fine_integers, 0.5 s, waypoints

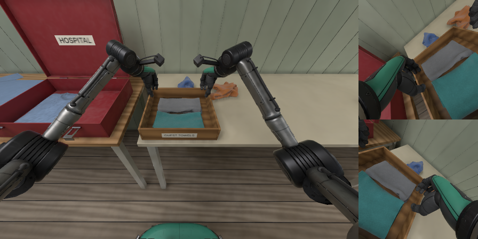R 635 -116 180, 7 8 -99, 99 14 8, 40, tips 15 20 124, 21 75 125, 4 74 125, -13 75 122, -28 77 109. L 637 120 181, 6 -8 -100, -99 13 -7, 39, tips 15 -20 124, 21 -74 125, 4 -74 125, -13 -75 122, -27 -77 109. Base. Head 0 36. Camera 153 0 473, 71 0 -70, 0 -100 0
63463,-11628,18017,-20580,-23681,-1594,3976,1470,1958,12419,2080,7454,12529,397,7414,12506,-1293,7454,12197,-2789,7663,10908,63653,11988,18069,20573,-23622,1534,3946,1477,-1961,12419,2097,-7418,12540,421,-7395,12492,-1272,-7501,12191,-2726,-7685,10940,0,0,0,17,6281

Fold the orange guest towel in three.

63376,-11943,18691,-20655,-23807,-1892,4001,1483,1879,12420,2076,7460,12526,402,7393,12504,-1290,7461,12193,-2783,7682,10907,63438,12259,18717,20629,-23694,1787,3986,1492,-1885,12419,2093,-7425,12538,424,-7409,12494,-1269,-7444,12186,-2723,-7703,10939,-12,18,1,17,6277
